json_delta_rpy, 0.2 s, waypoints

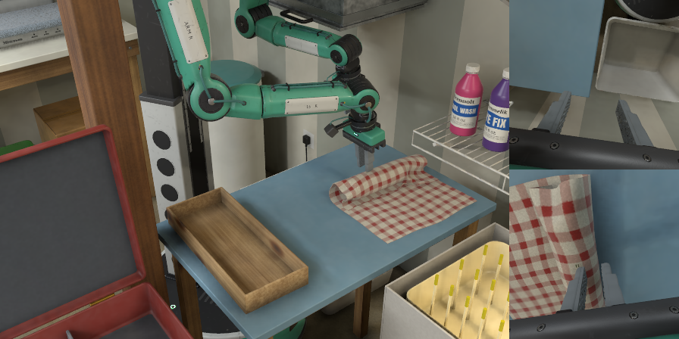R 492 -43 873, 6 11 -99, -86 51 0, 20. L 387 191 895, 13 15 -98, -85 52 -3, 60. Base. Camera 846 -1329 1690, -40 75 -53, 90 44 -5

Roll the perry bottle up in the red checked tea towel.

{"right": {"position": {"x": 28.1, "y": -17.9, "z": -4.7}, "rotation": {"roll": 0.0, "pitch": 0.2, "yaw": 0.0}, "grip": 0.19}, "left": {"position": {"x": 0.6, "y": -0.1, "z": -0.3}, "rotation": {"roll": 0.0, "pitch": 0.1, "yaw": 0.0}}, "base": {"forward": 0.2, "left": 0.0, "turn_left": 0.0}}
